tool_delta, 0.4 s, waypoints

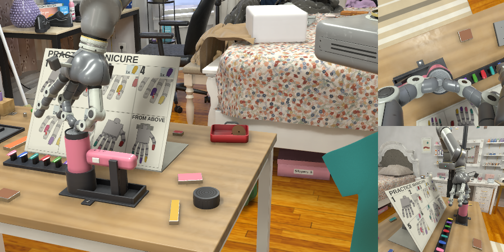R -265 397 1070, -27 95 -17, -70 -8 71, 6, tips 0 -17 158, 30 107 170, 0 12 160, -30 107 170. Base. Camera 558, -1 35 94, 100 2 0

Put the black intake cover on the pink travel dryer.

R506502484500500501515t500493500i500514490m500509500r500514490 B500500500
